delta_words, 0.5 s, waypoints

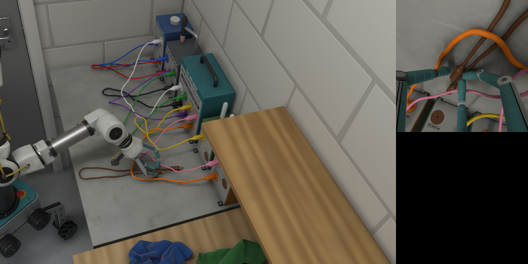R 11 1352 977, 55 83 9, -16 -1 99, 17, tips 0 -29 199, 7 4 200, -7 4 200. Base. Camera 1372, 10 75 65, 99 -13 0

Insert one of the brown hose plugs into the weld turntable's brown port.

R down 8 near 4 tipaway 0 open 1t500499500i501500500m499501501 B500500500
